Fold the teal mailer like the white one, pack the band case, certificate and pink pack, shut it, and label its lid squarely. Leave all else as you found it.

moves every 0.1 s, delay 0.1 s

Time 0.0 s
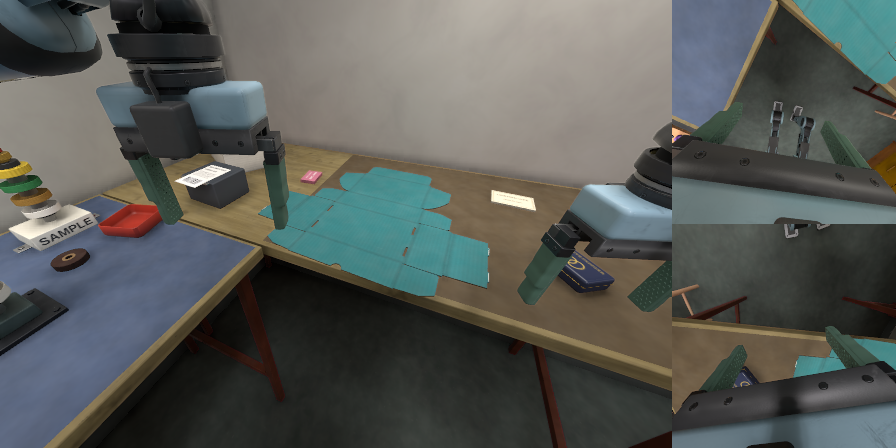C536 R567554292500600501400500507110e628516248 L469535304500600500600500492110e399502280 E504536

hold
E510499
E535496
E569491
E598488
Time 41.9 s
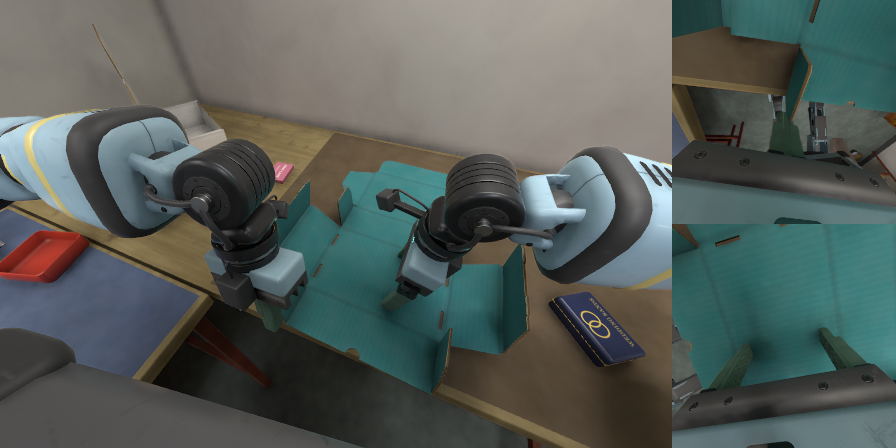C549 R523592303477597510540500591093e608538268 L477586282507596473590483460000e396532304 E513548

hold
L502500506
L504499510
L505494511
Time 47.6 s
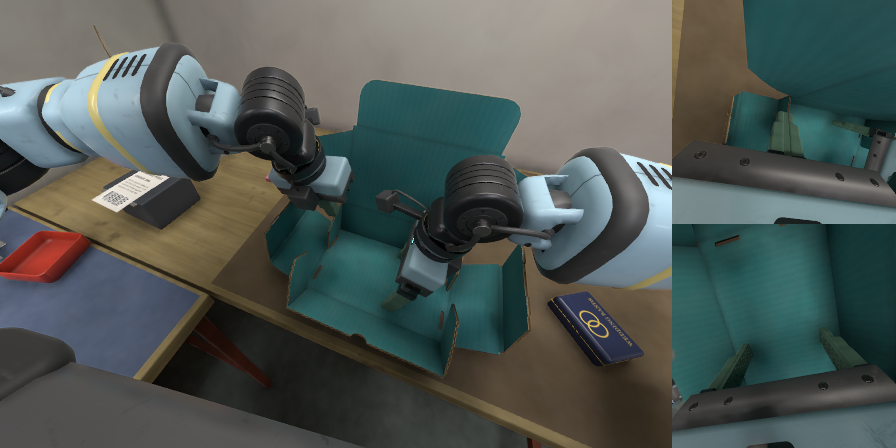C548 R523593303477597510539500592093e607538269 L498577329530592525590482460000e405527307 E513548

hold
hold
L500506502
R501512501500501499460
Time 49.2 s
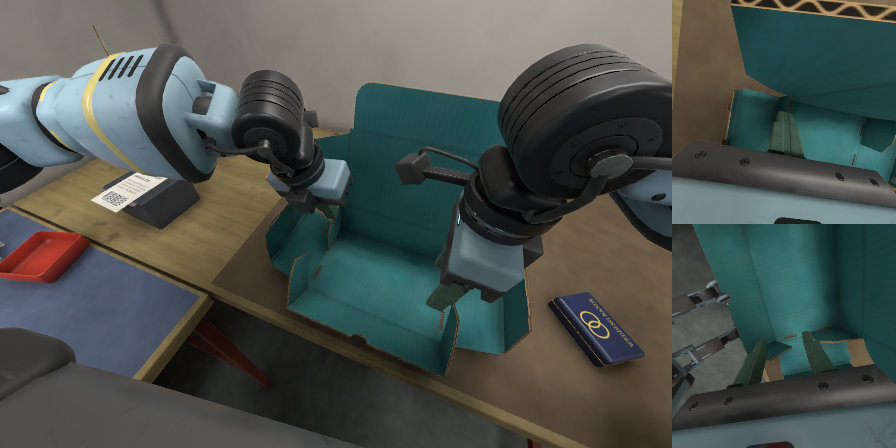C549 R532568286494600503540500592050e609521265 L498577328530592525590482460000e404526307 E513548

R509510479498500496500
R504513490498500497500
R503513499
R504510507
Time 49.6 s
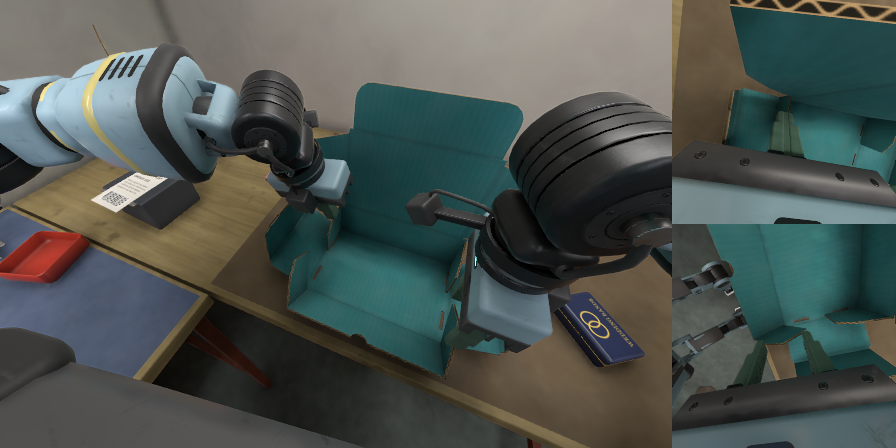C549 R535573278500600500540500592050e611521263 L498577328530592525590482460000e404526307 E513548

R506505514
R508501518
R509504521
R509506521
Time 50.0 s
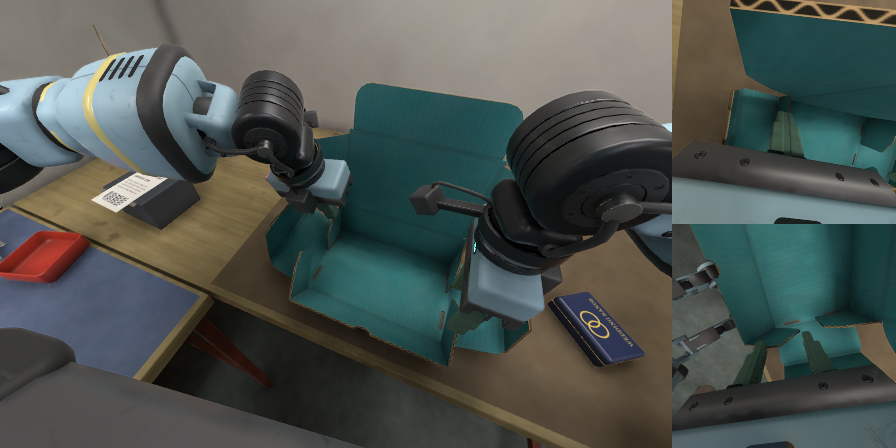C549 R538573284499600499540501592050e612523263 L498577328530592525590482460000e404526307 E513548

R509509520e501502499
R509512520501500499500
R508513517
R506513513
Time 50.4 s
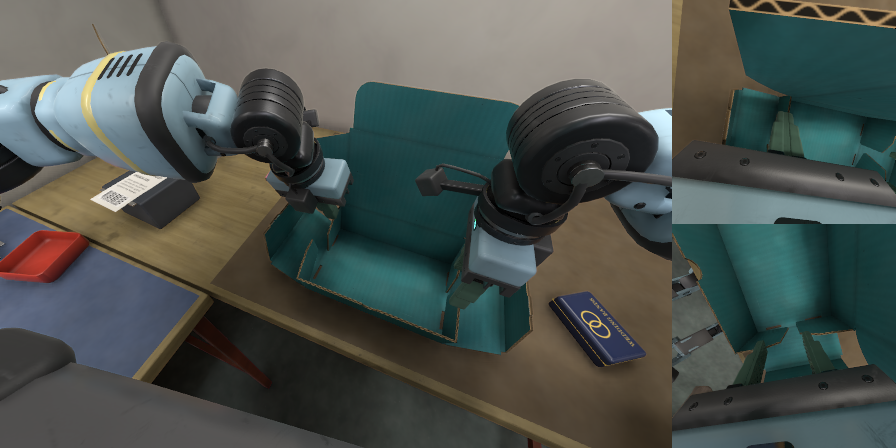C549 R541575293500600499540501592050e613524263 L498577328530592525590482460000e404526307 E513548

R505512507
R505510501 L500503502
L500494501
R503509499 L500482500
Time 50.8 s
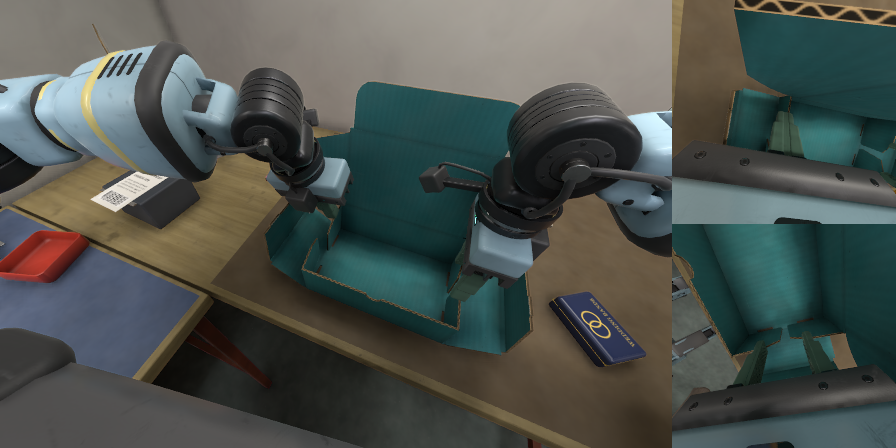C549 R543576295499600500540500592049e614525262 L498576328529592525590482460000e405526307 E513548

L498473492
L494470484
L486472483499500500500
L479476488498501498500
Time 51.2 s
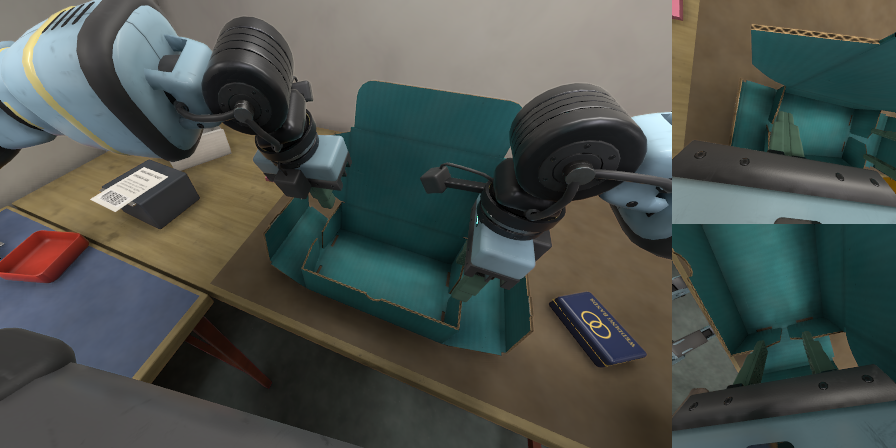C549 R543576295500600501540499592049e614525262 L496564323529592525590482460000e403521305 E513548

L472486497493502495500
L465495504488503492540
L463501509486504490540e459517477
L464503510486504489540
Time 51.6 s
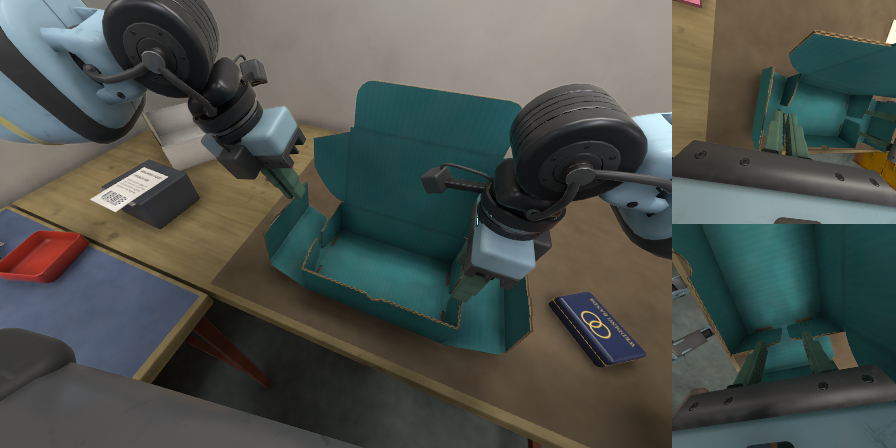C549 R544576295500600501540499592049e614525262 L482559322538592512586469460013e390523299 E513548

L464504511486504490534
L466507511486504490500
L472515511486504490500
L478525511487504490500
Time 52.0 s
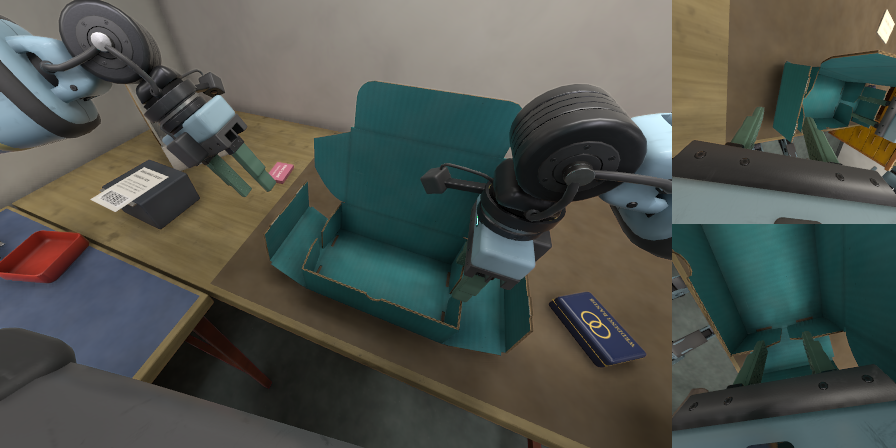C549 R544576295500600501540499592049e614525262 L467562327553585491577448464055e377531289 E513548

L490532510488504491500
L501534508490503493500
L505530505494502496500e506509506
L504521503e503503503
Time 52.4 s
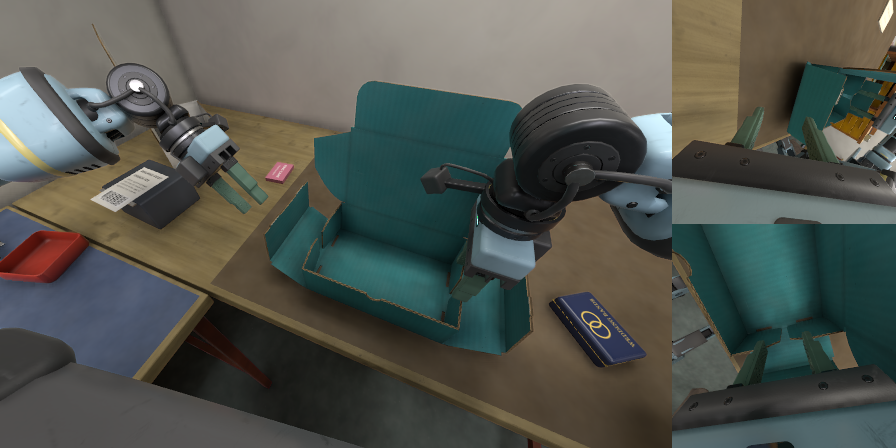C549 R544576295500600501540499592049e614525262 L463575330562574474568433470055e375539288 E513548

L502511502e502502502
Le501503500
L501501501
hold
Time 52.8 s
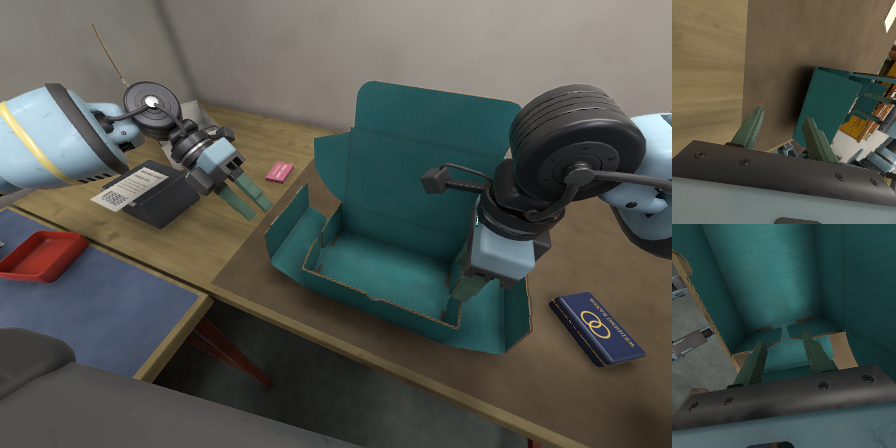C549 R544577295500600501540499592049e614526262 L464580331562574474568433470055e376541289 E513548

L504500499
L519494491500499501500
R501510499 L534490484
L534495484500499500500
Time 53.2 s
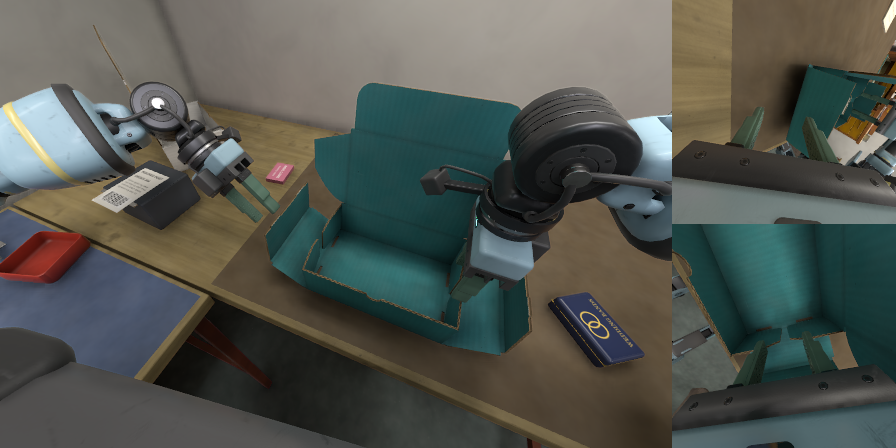C549 R544577295500600501540499592049e614525262 L469578328561574474568433471055e377541290 E513548

R500511499 L525504489e509499508
R500511499 L519511493e508500507
L518512494
L518503494
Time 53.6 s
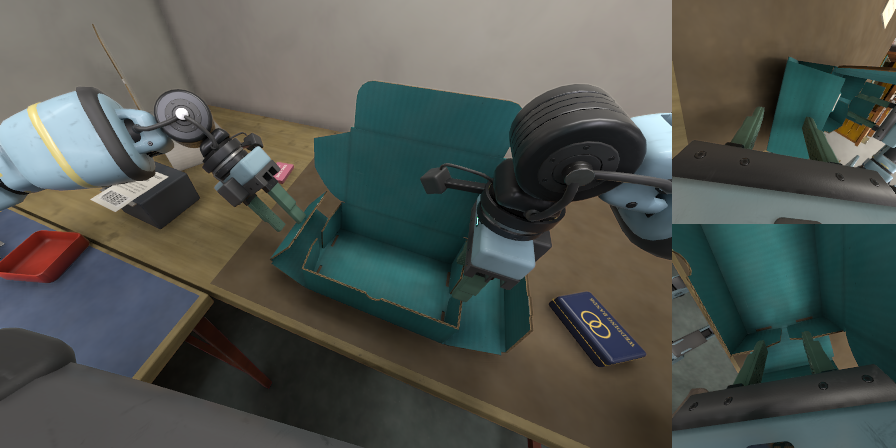C549 R544576295500600501540499592049e614525262 L480579323562574474568433471055e381540294 E513548

L518492493500500501500
L515490494501500503500
L513494496502500505500
L513496495503500508500
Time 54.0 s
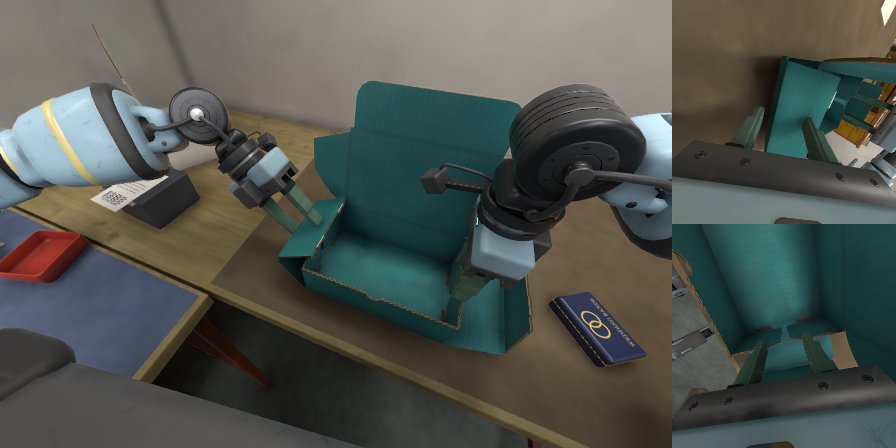C549 R544576295500600501540499592049e614525262 L487577320560576475570435470055e385539297 E513548

L515495494504500511500
L516496494506500514500
L517498494507500518500e532476516
L517502494509500522500e542471517
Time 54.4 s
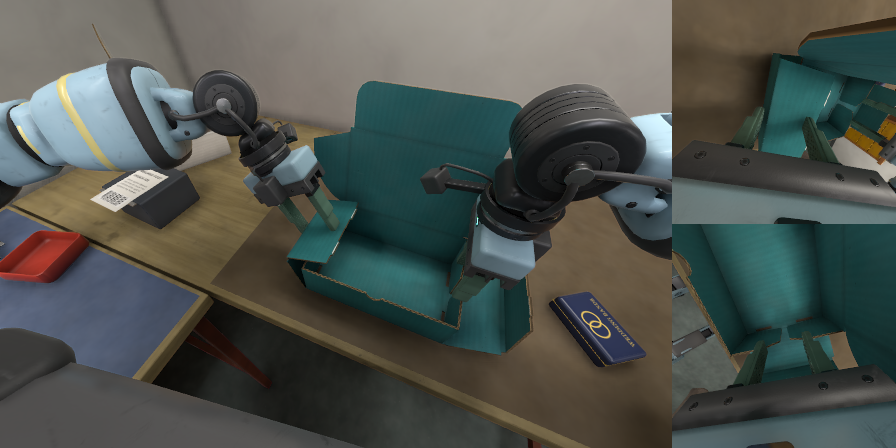C549 R544576295500600501540499592049e614525262 L493575317545588482581452466055e394533302 E513548

L516504495511500524497e548470515
L511509498515499524500e548473511
L505514501519499521492e541477506
L501516504520499510500
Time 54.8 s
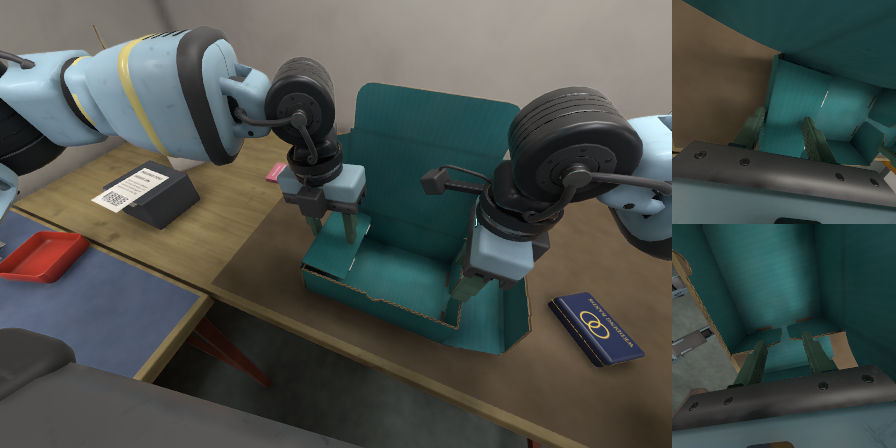C549 R544576295500600501540499592049e614525262 L498578316511599501592490461046e413521309 E513548

L501517505518499498492
L499517506517500493500
L500519506517500491493
L499515507518500491500
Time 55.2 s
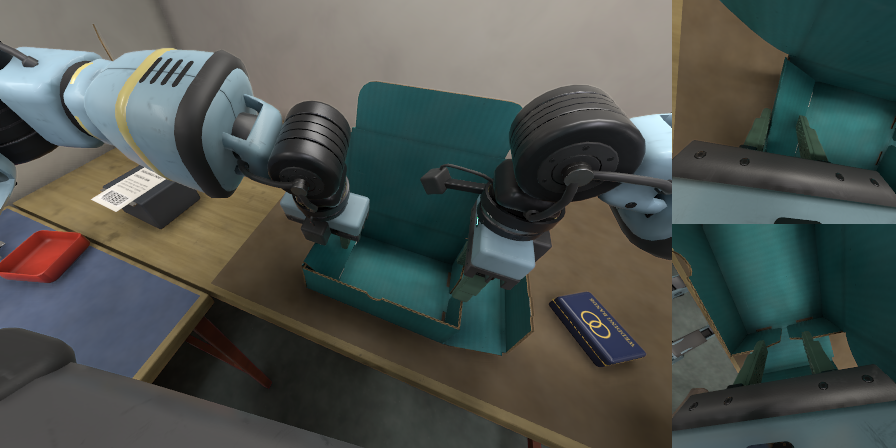C549 R544576295500600501540499592049e614525262 L498582318511595530592502462031e417517309 E513548

L500515506518501491494
L498509506516500492500
L496511505512499495490
L496510505507499498490
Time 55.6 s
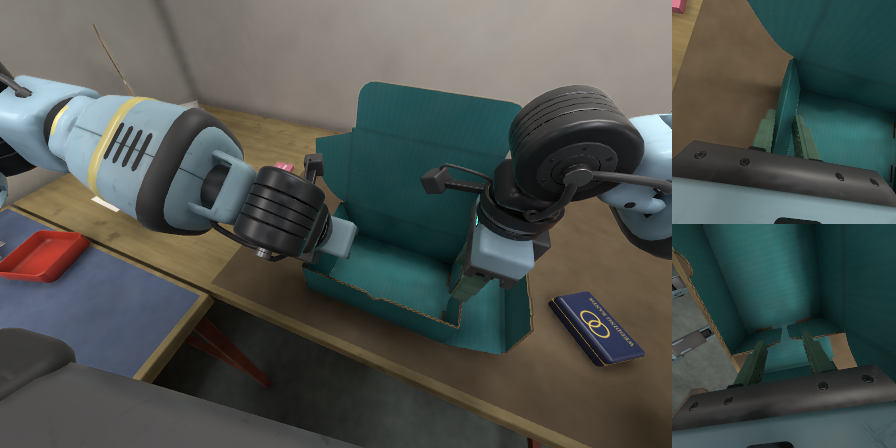C549 R544576295500600501540499592049e614525262 L497585320523582552592500461021e412521308 E513548

L497508504502499499490
L497507504501498500491
L498507504501498501492
L498507504501498500492
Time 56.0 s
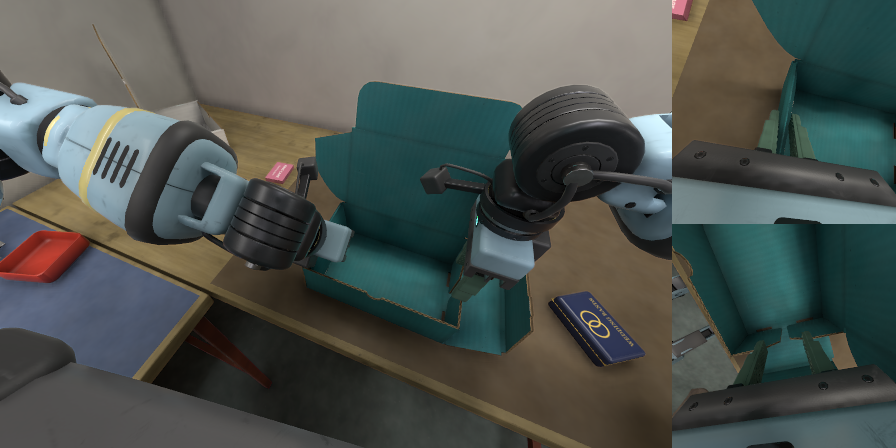C549 R544576295500600501540499592049e614525262 L497585320525580554591499459015e410522308 E513548

L499507504501498500493
L499507504501498501493
L499507503501498501494
L500507503501498500494
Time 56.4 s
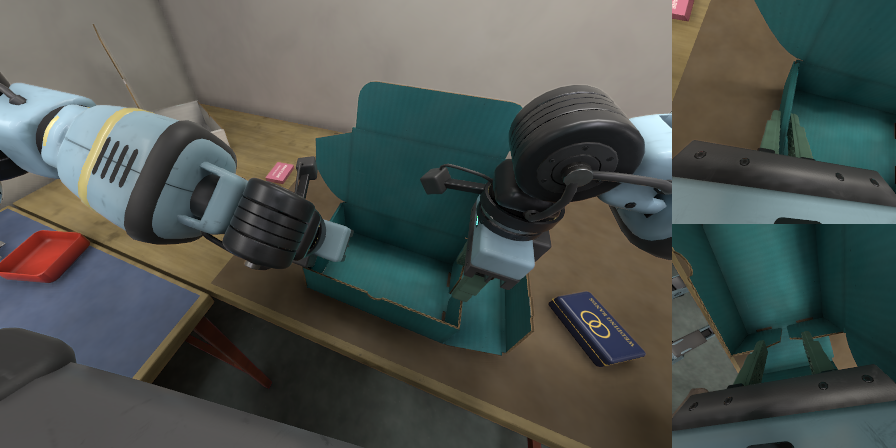C549 R544576295500600501540499592049e614525262 L496585320525580554591499459011e410522308 E513548

L500507503501498500494
L500507503501498500495
hold
hold
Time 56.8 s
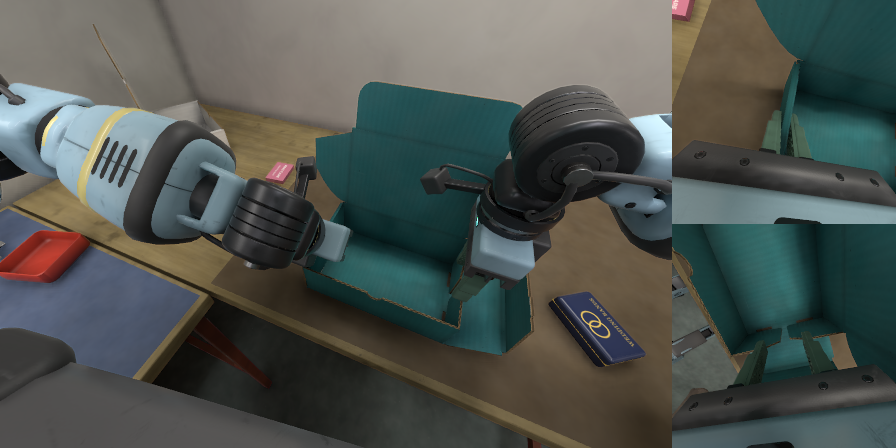C549 R544576295500600501540499592049e614525262 L496585320525580554591499459009e410522308 E513548

hold
hold
hold
hold
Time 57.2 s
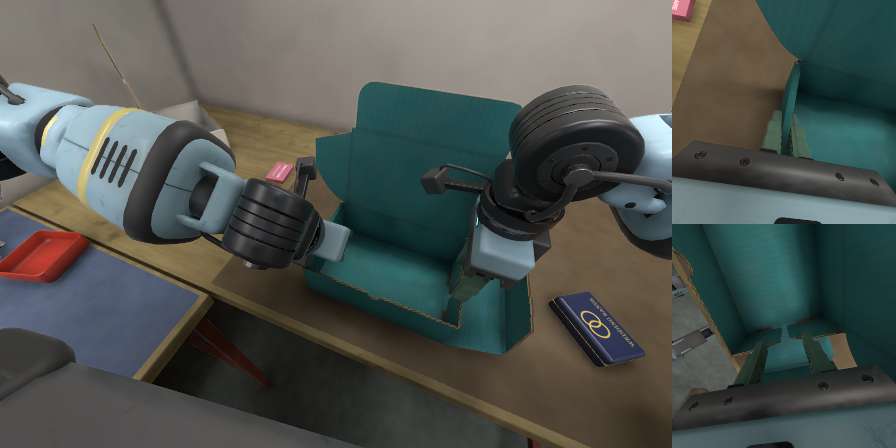C549 R544576295500600501540499592049e614525262 L496585320525580555591500459008e410522308 E513548

hold
hold
hold
hold
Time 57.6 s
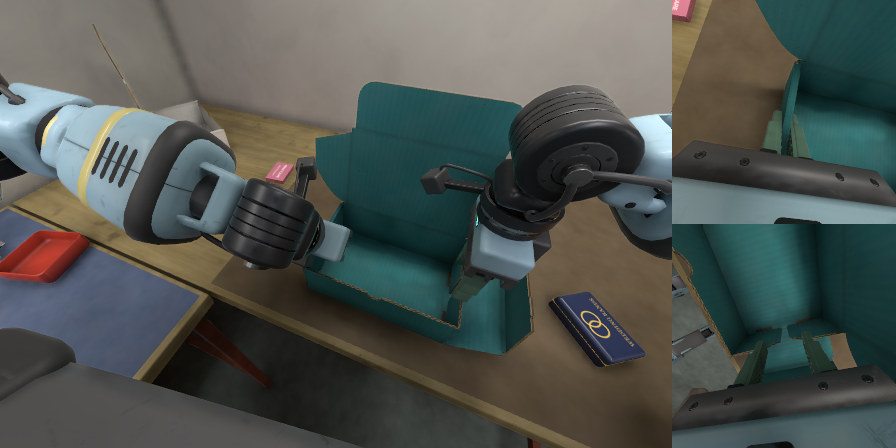C549 R544576295500600501540499592049e614525262 L496585320524580555591500459008e410522308 E513548

L501510502
L501515502e504507503
L501519502e506509503
L501523502
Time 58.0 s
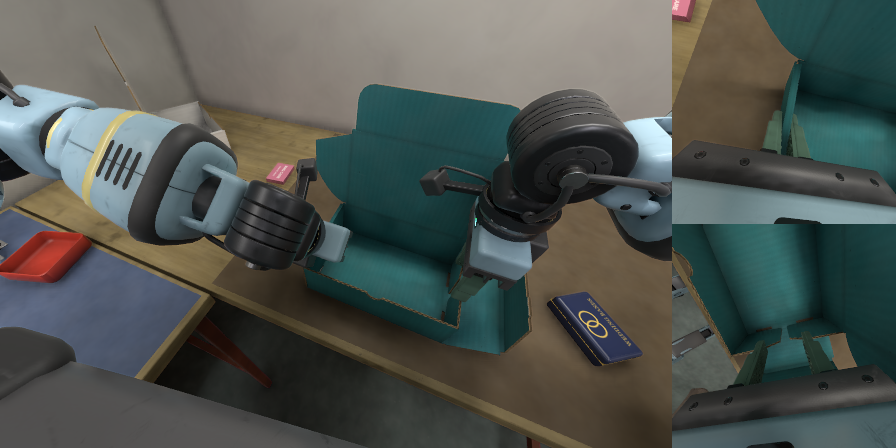C548 R544578296500600501540499592049e614526263 L496586321524580555591500459008e410523308 E513548

L501528502
L501532502
L501534502
R501502503500500500500 L501502503500500500500
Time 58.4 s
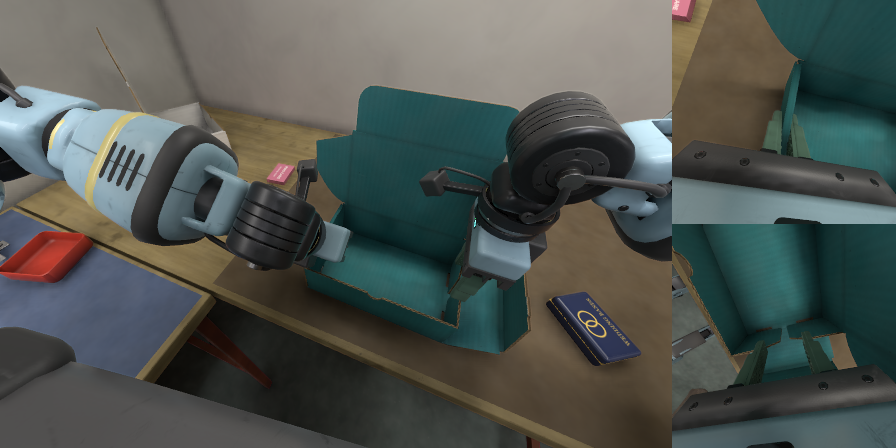C548 R544578296500600501540499592049e614526263 L496586321524580555591500459008e410522309 E513548

hold
R501503502500500500500
hold
hold
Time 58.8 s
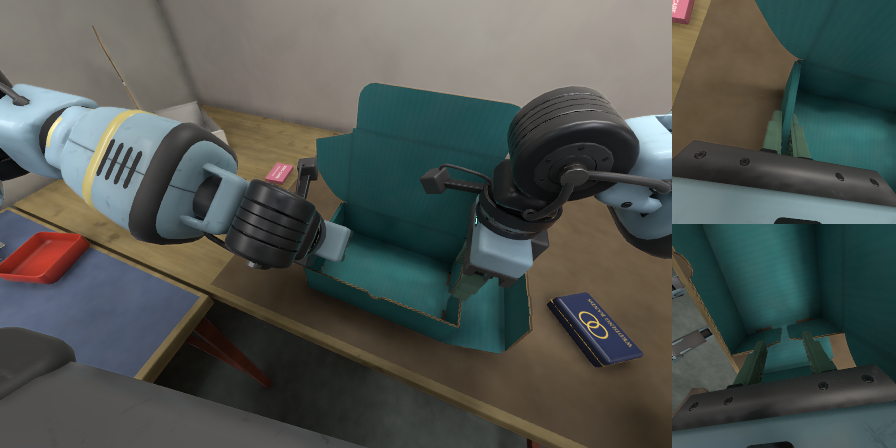C549 R544577296500600501540499592050e614525262 L496586321524580555591500459008e410522308 E513548

R500504500 L500502500500499500505
R499506500 L500502500500499500503
R499507500
R499509500
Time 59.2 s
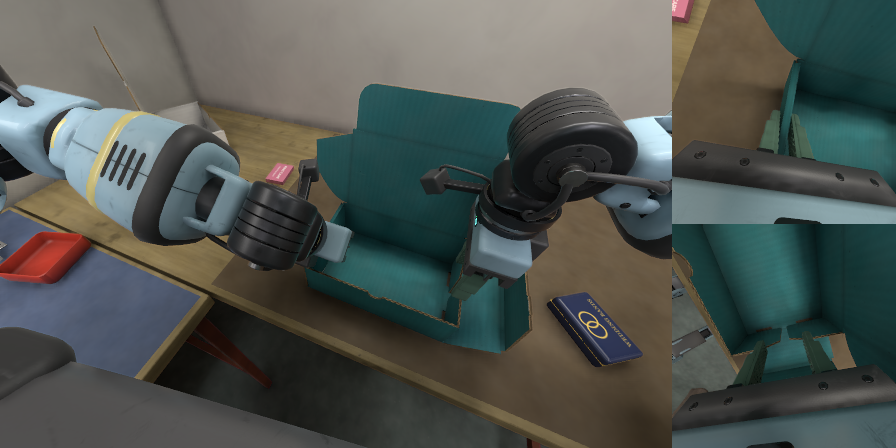C549 R544577296500600501540499592050e614526262 L496586321524580555591500459011e410522308 E513548

L499504501500500500497
L499508501
L499511501
L499514501
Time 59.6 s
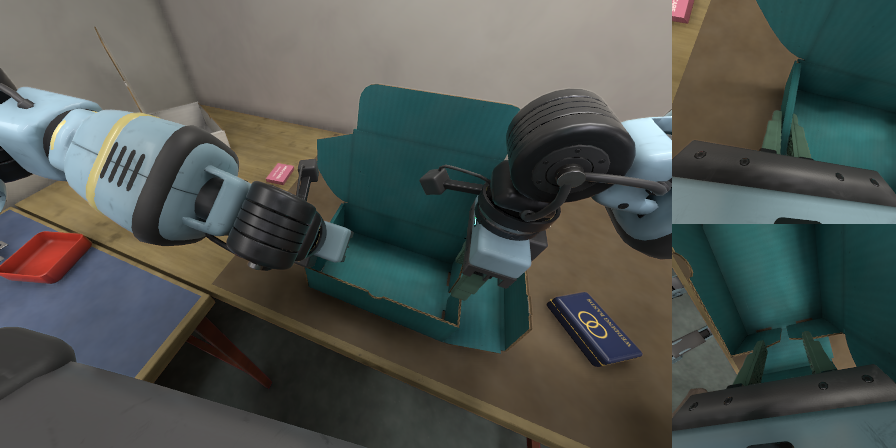C549 R544577296500600501540499592050e614526262 L496586321525580555591500459009e410523308 E513548

hold
hold
L499514501499499500505
hold
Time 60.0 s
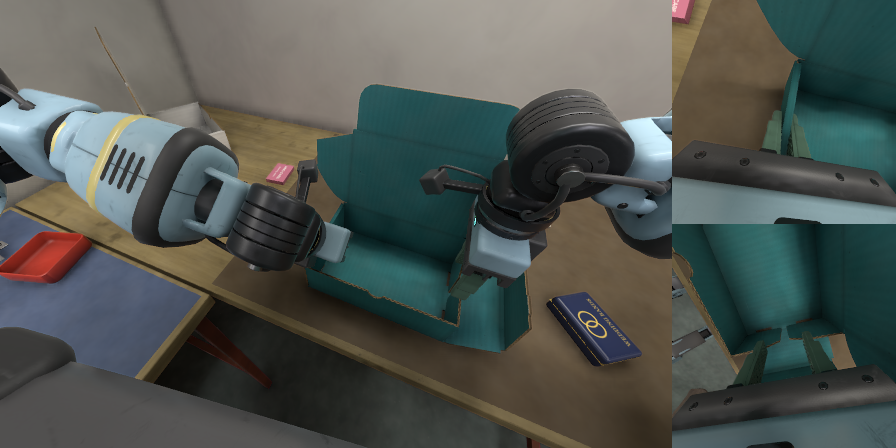C549 R544577296500600501540499592050e614526263 L496586321525579555591500459009e410523308 E513548

L500512501499500501500
R500509499 L500503502500500501497
hold
hold
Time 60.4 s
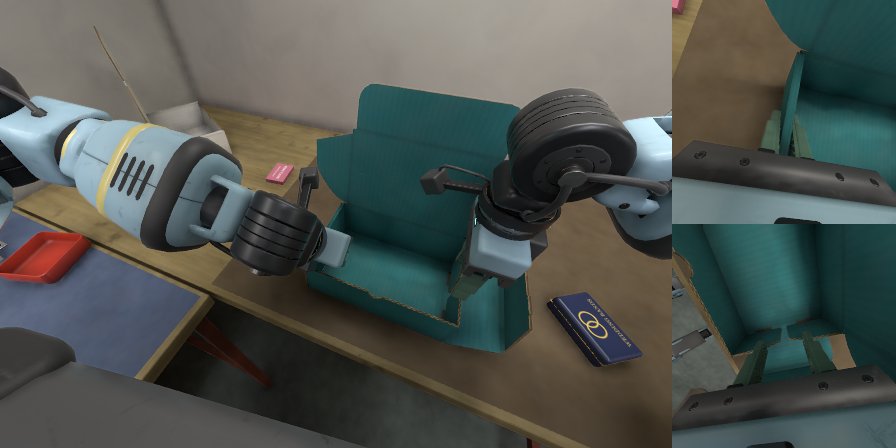C549 R544577296500600501540499592049e614526262 L497589321525580554591500459011e410524309 E513548

L499502502500500500497
L499503502
L500505501
L500506501
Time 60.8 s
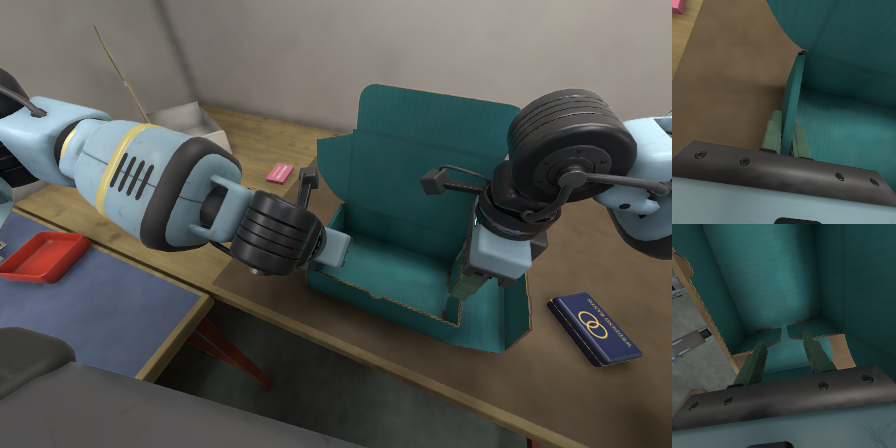C549 R544577296500600501540499592049e614526262 L496589321524580554591500459009e410524308 E513548

R500501501 L500501501
hold
R500501501 L500501501500500500505
hold
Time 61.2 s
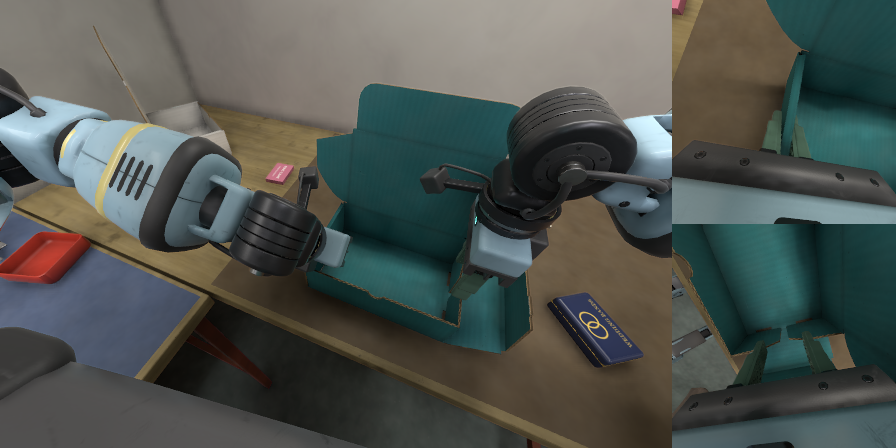C549 R544577296500600501540499592050e614526262 L496589320524580554591500459009e410524308 E513548

hold
L500501501500500500497
hold
L500500501500500500497
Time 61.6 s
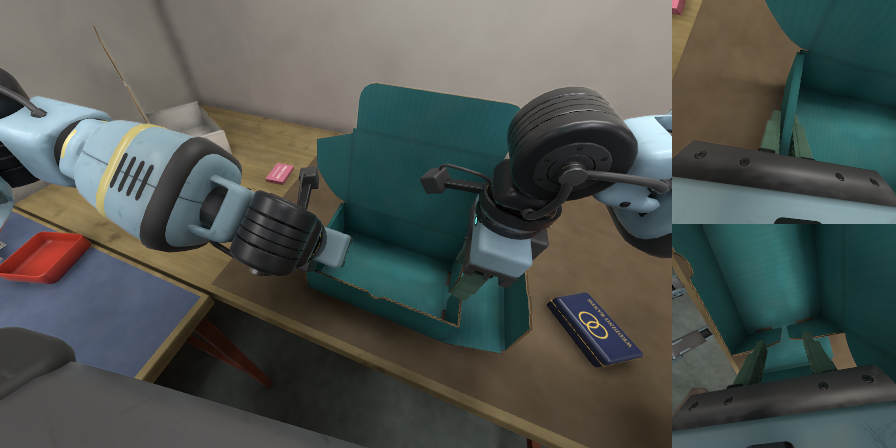C549 R544577296500600501540499592050e614526262 L496589320525580554591500459011e410524308 E513548

L501500501
hold
hold
hold
L501500500500500500496
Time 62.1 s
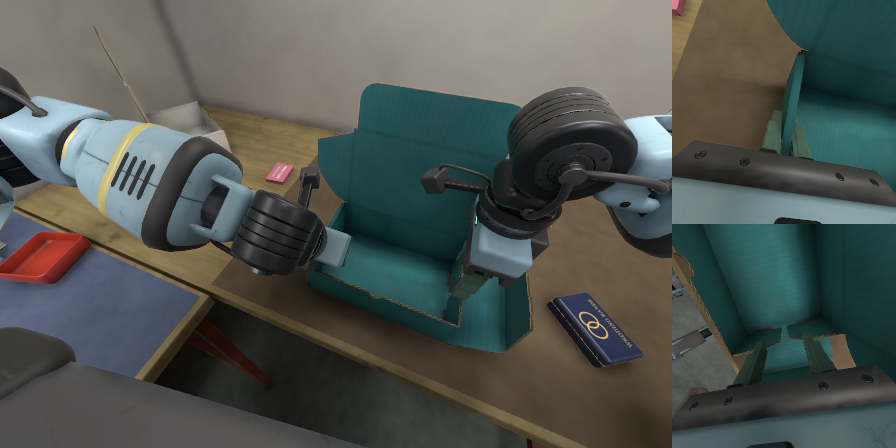C549 R544577296500600501540499592050e614526262 L497589321524580554591500459008e410524308 E513548

hold
L500500500
L500500500500499499509
hold
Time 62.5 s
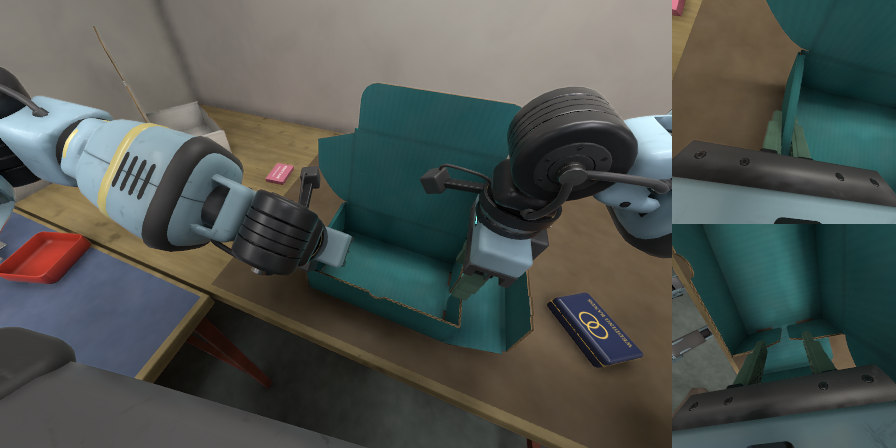C549 R544577296500600501540499592050e614526262 L497589321524580554591500459008e411524308 E513548

L500500500500500500500
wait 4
L500499499
hold
hold
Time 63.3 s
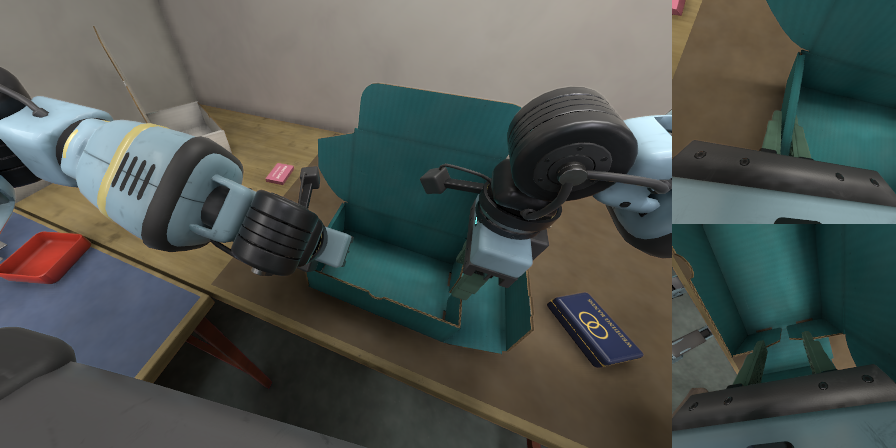C549 R544577296500600501539499592050e614526262 L497589320524580554591500459009e411524308 E513548

L500503500
L500506500
L500508500
L500511500
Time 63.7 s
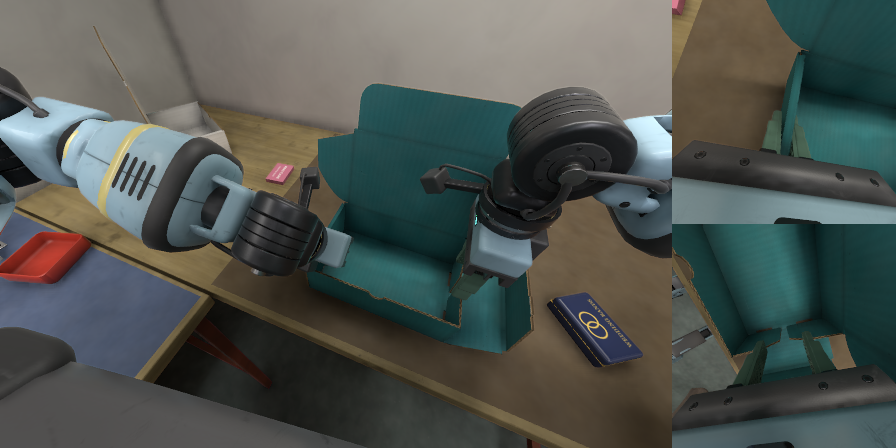C549 R544577296500600501540499592050e614526262 L497589321524580554591500459009e411525308 E513548

L500514500
L500517500
L500519500
L500520500
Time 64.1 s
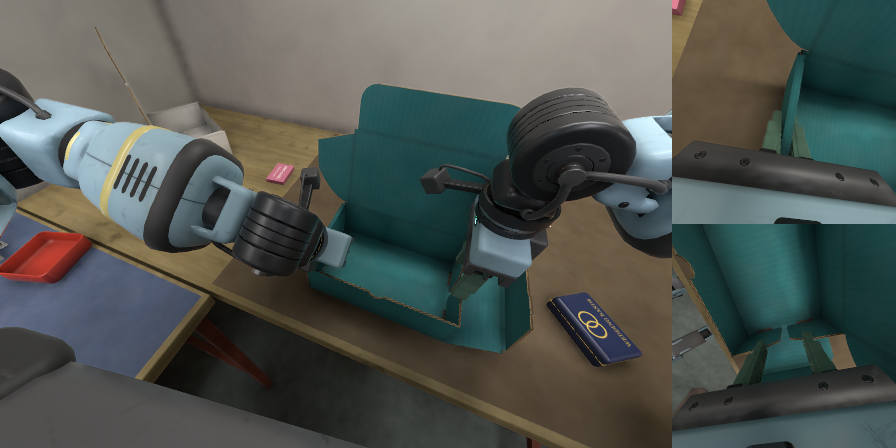C549 R544577296500600501540499592050e614526262 L497589321525580555591500459009e411525309 E513548

hold
hold
hold
hold
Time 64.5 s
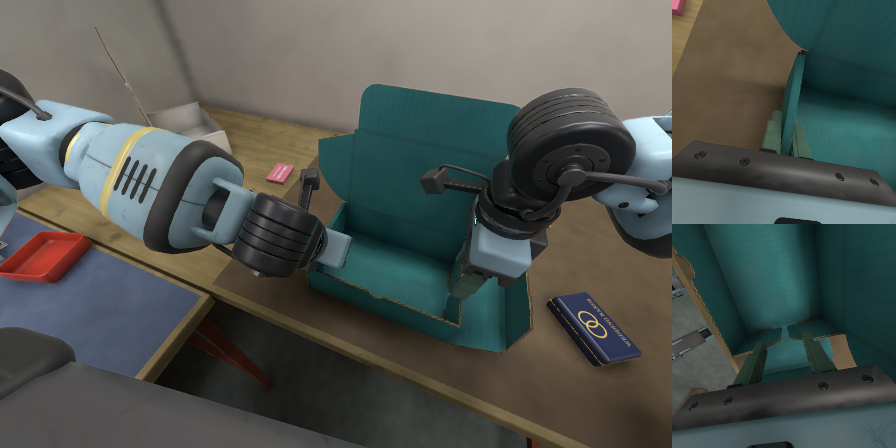C549 R544577296500600501540499592050e614526263 L497589321525580555591500459009e411525309 E513548

hold
hold
hold
hold
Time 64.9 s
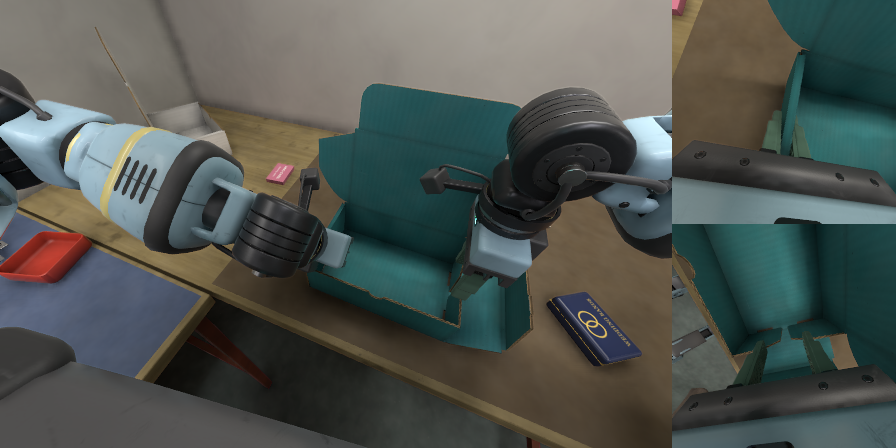C549 R544577296500600501540499592050e614526263 L497590321525580555591500459009e411525309 E513548

L500521499499500500513
hold
L500521500
hold
